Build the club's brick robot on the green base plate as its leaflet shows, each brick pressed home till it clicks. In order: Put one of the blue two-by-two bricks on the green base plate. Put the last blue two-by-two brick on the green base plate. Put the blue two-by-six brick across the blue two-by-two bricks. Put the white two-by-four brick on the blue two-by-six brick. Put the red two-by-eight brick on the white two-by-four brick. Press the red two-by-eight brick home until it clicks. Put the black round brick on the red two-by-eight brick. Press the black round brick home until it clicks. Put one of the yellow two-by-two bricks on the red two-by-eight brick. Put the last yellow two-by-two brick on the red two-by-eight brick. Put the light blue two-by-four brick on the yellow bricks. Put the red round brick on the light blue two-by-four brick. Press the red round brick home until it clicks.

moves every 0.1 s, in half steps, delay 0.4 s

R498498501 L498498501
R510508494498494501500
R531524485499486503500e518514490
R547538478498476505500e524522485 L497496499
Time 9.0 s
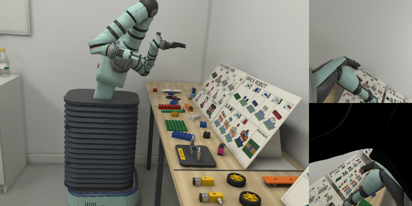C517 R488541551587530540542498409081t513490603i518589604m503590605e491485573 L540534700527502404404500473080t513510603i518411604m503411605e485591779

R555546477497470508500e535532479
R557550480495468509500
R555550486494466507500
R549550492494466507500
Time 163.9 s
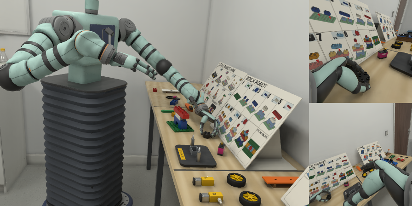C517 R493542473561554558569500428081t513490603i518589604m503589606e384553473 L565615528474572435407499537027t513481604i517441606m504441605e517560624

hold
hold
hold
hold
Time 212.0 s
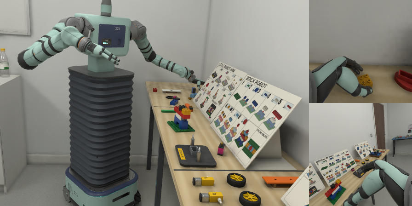C517 R458542539575554537544500410081t513490603i518589604m503589606e354553571 L598614727534570438412500453046t513490604i518431606m503431605e496561767

hold
Lt500497500i500503499m500503500
Lt500495500i500505499m500505500
Li500505500
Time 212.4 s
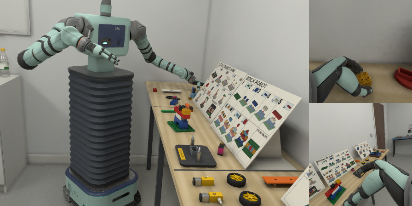C517 R458542539576554537544500410081t513490603i518589604m503589606e354553571 L598615726534571438412500453046t513490604i518431606m503431605e496563766

Lt500495500i500505500m500505500
Lt500496500i500504500m500505500
Lt500496500i500505500
Lt500496500i500504500m500505500
Lt499496500i500504500m500504500
Lt499501500i500499500m500505500
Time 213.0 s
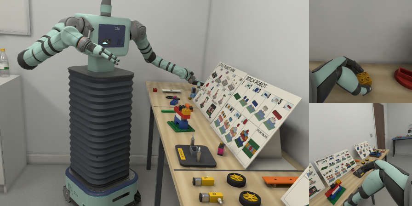C517 R458542539576554537544500410081t513490603i518589604m503589606e354553571 L598615726534571438412500453036t513486604i518437605m503436605e496563765

Lt500497500i500501500m500500499
L500498500t500493498i500504499m500501499
Lt501489498i500506499m500501499
hold
Li500506499m500503500
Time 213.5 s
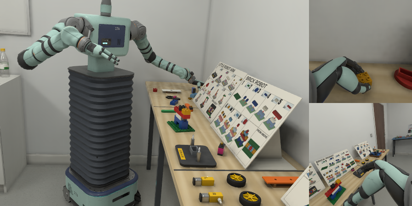C517 R458542539576554537544500410081t513490603i518589604m503589606e354553571 L598615726534571438412500453029t513483605i518441605m503441605e496563766

hold
hold
hold
hold
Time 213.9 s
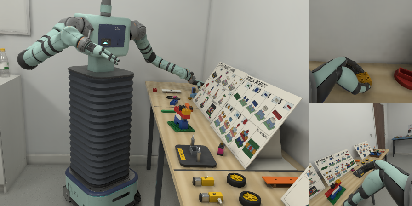C517 R458542539576554537544500410081t513490603i518589604m503589606e354553571 L598615726534571438412500453028t513481604i518441605m503441605e496563765

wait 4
L498468501e503480516
L498434501e502464530
L498410501500502500500e501454534
L499396498
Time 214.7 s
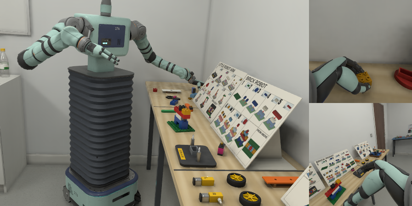C517 R458542539576554537544500410081t513490603i518589604m503589606e354553571 L598615726534571438412501453027t513481604i518441605m503441605e496563765

L497390493500504500500
L494390485
L488396470498504501500
L481406456
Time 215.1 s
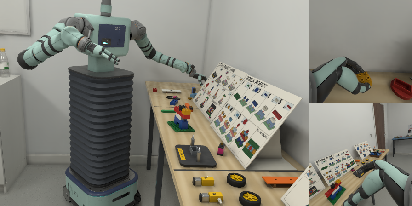C517 R458542539576554537544500410081t513490603i518589604m503589606e354553571 L598600726534571438412501453027t513481604i518442605m503441605e496556771

L474420437500504500500e517476504
L467436423e524488494
L465454411500504500500e531504485
L462472405e537514476
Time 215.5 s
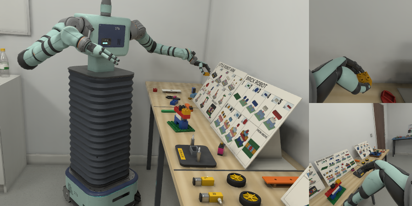C517 R458542539576554537544500410081t513490603i518589604m503589606e354553571 L596577721532571437411500455027t513481604i518442605m503441605e498545777

L461484401500504500500e541518470
L458490400e545522462
L458496400498504501500e548526454
L459496402498506501500e550528444
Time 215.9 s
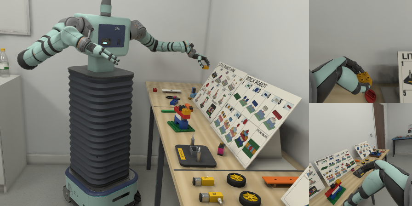C517 R458542539576554537544500410081t513490603i518589604m503589606e354553571 L589565703530571436410500457027t513481604i518442605m503441605e503542776

L459496402t502491499i499506499m500504499e551532435
L458496400500504500500e549536425
L459496402500504500500e543540417
L457496403498506501500
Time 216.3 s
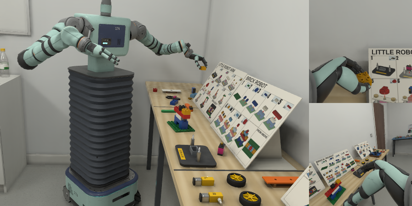C517 R458542538575554537544500410081t513490603i518589604m503589606e354553571 L580564680529571436409500459027t513481604i518442605m503441605e513548767

L457496403
L459496402500504500500t500491498e503562384
L459496402500504500500e494556381
L459496402500504500500e485546382
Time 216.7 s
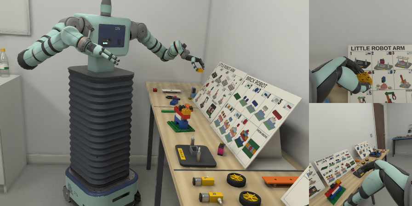C517 R458542538575554537544500410081t513490603i518589604m503589606e354553571 L571564658528571435408501461027t514482605i517441605m503442605e524556750

L459496402500504500500e475538385
L459496402498504501500e479522394
L459498402498504501500
L460498404497504499500t499491498e472506403
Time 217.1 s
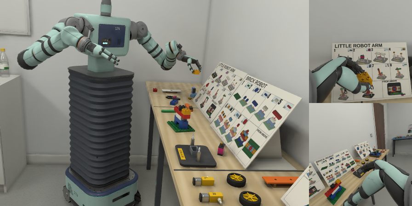C517 R458542538575554537544500410081t513490603i518589604m503589606e354553571 L564564638526571434407500464027t514481605i517441605m503442605e526568725

L460496404497504499500
L460496404500504500500
L460500404500504500500
L461506406e487472427
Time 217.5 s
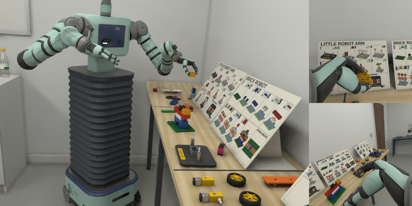C517 R458542538576554537544500410081t513490603i518589604m503589606e354553571 L554564613524571434406500467027t514481605i517441605m503442605e521573700

L461516408498502501500e490468435
L465528411498504501500e486468441
L470550424e485474454
L474568439498502501500e486482467
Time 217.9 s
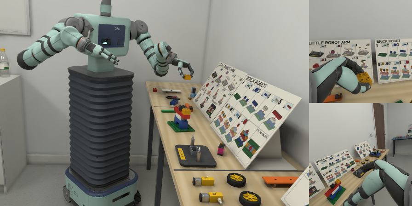C517 R458542538576554537544500410081t513490603i518589604m503589606e354553571 L545564593522571433405501469027t513482605i517442605m503442605e515571679

L485578463498502501500e491494484
L496580484498502501500
L502564499
L502544506499502503500
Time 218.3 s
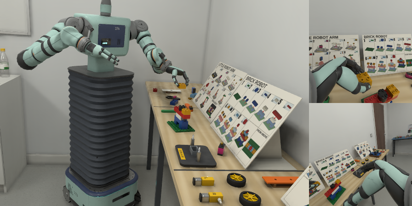C517 R458542538576554537544500410081t513490603i518589604m503589606e354553571 L536573571521571433404501470027t513482605i517442605m503442605e512564666

L500522506
hold
L502498504
hold
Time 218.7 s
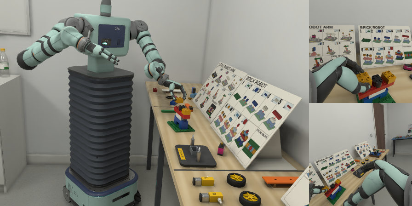C517 R458542538576554537544500410081t513490603i518589604m503589606e354553571 L535589566521571432404501472027t513482605i517442605m503442605e509564663

hold
hold
hold
hold
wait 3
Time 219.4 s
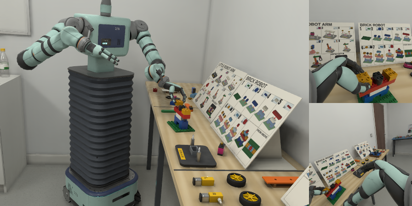C517 R458542538576554537544500410081t513490603i518589604m503589606e354553571 L535591567520571432404500472027t513482605i517442605m503442605e509565664

L502496504
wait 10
Lt499491498
hold
hold
hold
hold
hold
hold
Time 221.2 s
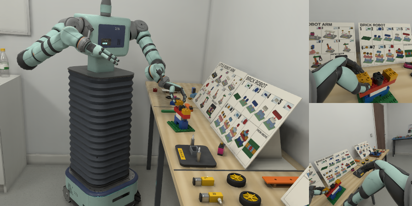C517 R458542538576554537544500410081t513490603i518589604m503589606e354553571 L535591567520571432404500472027t512482604i517442605m503442605e509565664

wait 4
L500504504499502498500
L498512505501502497500
L497512503
L499508503
hold
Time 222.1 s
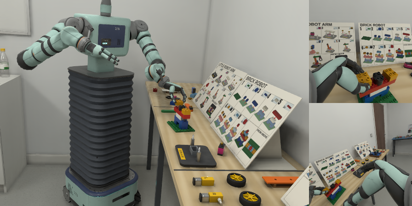C517 R458542538576554537544500410081t513490603i518589604m503589606e354553571 L535591567520571432404500472027t512482604i517442605m503442605e509565664

hold
L501500502
hold
hold
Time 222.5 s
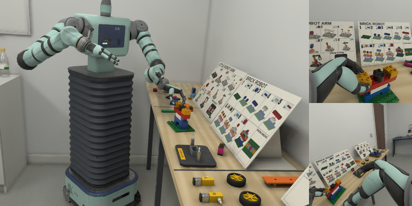C517 R458542538576554537544500410081t513490603i518589604m503589606e354553571 L535594567520571432404502473027t512482604i517442605m503442605e509566664

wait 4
Lt501491498m500503498
Lt501488498i500507498m500504498
Lt502475493i500516495m500508497
L499502503t504462484i499524490m501513495
L501504502t504460480i499526488m501514494
L501506502t504459480i500528488m501516494
L501508502
L503508501
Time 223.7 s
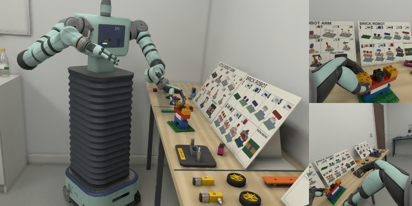C517 R458542538576554537544500410081t513490603i518589604m503589606e354553571 L535594567520571432404501473027t513482604i518442605m503442605e509566664

L503510501t503462482i500527489m500515495
L503512501t502464484i500525490m500514495
Lt502466485i500523491m500513495
Lt501468487i499521492m500512496
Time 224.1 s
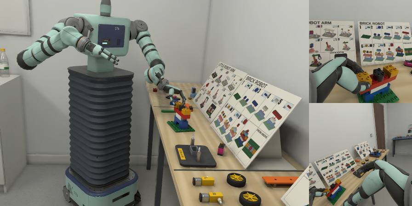C517 R458542538576554537544500410081t513490603i518589604m503589606e354553571 L535594567520571432404502473025t514480604i517442605m504442604e509566664

L502508499t500469488i498520493m500511496
Lt501470489
Li500519493
Lt500471489
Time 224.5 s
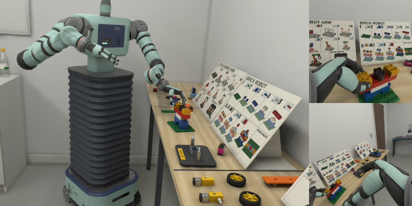C517 R458542539576554537544500410081t513490603i518589604m503589606e354553570 L535595567520571432404502473025t515480605i519443605m504443605e509566664

Lm500510496
hold
Lt500469488i498520493m500511496
Lt500468487
Lt501467486i498521492
Lt500471490i498518494m500510497
L500506500t500487497i499508498m500504499
L501502502t500501500i501500500m500499500
L501500502t500501500i501499500
L501498502500500500500t500502500i500498500m500498500
L499494503t500501500i500498500m500498500
Lt500504500i500496500m500495500
Lt499509499i500491500m500490500
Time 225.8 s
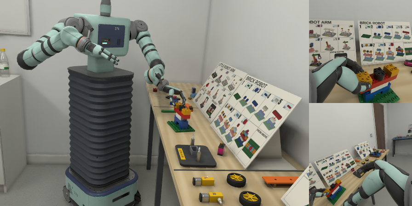C517 R458542538576554537544500410081t513490603i518589604m503589606e354553570 L535595567520571432404502473027t515482605i519442605m504442605e509566664

Lt498507500i499492500m499492500
Lt498504500
L501498502
hold
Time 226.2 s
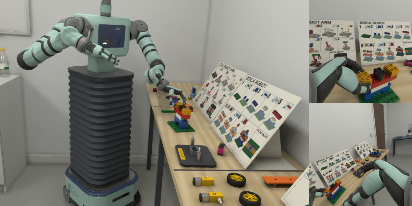C517 R458542538576554537544500410081t513490603i518589604m503589606e354553571 L535595567520571432404502473032t515484605i519439605m504439605e509566665

Lt500499500
hold
hold
hold
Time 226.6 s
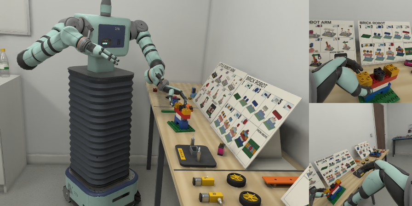C517 R458542538576554537544500410081t513490603i518589604m503589606e354553571 L535595567520571432404502473046t513491604i518432605m503431605e509566664

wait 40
Rt500504501i500497501m500499500 L500468504e510490498
Rt500506501i500494501m500496500 L500436506500502500500
L504414516500508500500
Rm500496500 L510404528500512500500e528496521
Rt500504501i500498501m501500500 L515410552500512500500e535502537
Rt500500501i499500500m500498500 L521426571500512500500e537510552
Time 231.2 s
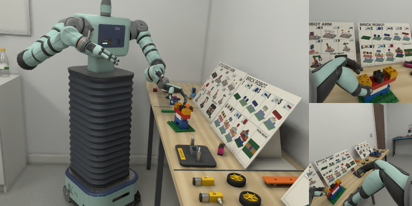C517 R458542538576554537544500410081t513491604i518588605m503589605e354553571 L535590567520571432404502473046t513490604i518432605m503431605e510565665

Ri499500500 L527444586500514500500e539514568
Rt500499500i500500499 L531462595500514500500e539514583
L532478602500516500500e538512597
L533488603500516500500e537506608
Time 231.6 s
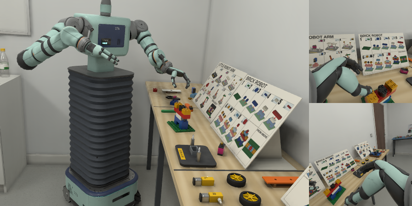C517 R458542538576554537544500410075t513497605i518583606m503585605e354553571 L537571575514571431402501482046t513490604i518432605m503431605e515565670

L533494605501516502500e534496616
L533498605503516501500e530484624
L532500606502518499500e524474629
L532500606500518500500e515464635
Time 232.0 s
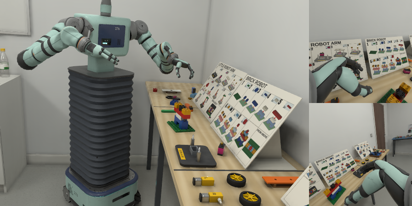C517 R458542538576554537544500410074t513496605i517582605m503584605e354553571 L543564596506571429400502493046t513490604i518432605m503431605e524568689

L533500605501518502500
L533498603501518502500
L531498604501518502500
L531498604501518502500
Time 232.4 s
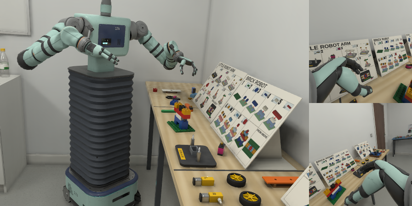C517 R458542538576554537544500410075t513496605i518583605m503584605e354553571 L550564619497571430400502506046t513490604i518432605m503431605e530566716

L530498602500518500500
L529498601502518499500
L529498601502518499500
L531498600501518502500e463416561
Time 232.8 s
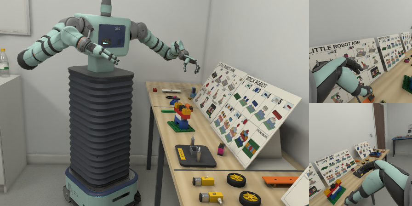C517 R458542538576554537544500410075t513496605i518583605m503584605e354553571 L557564642486571431402501520046t513490604i518431605m503431605e529553746

L532498602501518502500e459444547
L532500602500516500500e453490537
L532502602500516500500e454534524
L530510602500518500500e462550512
